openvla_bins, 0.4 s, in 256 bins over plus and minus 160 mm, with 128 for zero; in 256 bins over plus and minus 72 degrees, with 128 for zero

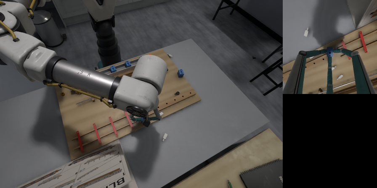R 10 96 594, -3 49 87, -86 -46 22, 23, tips 0 -18 200, 16 9 200, -14 8 200. Base. Camera 607, 3 -49 -87

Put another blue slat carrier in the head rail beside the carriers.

129 128 127 128 128 128 8 128 135 126 120 123 125 137 123 125 128 128 128
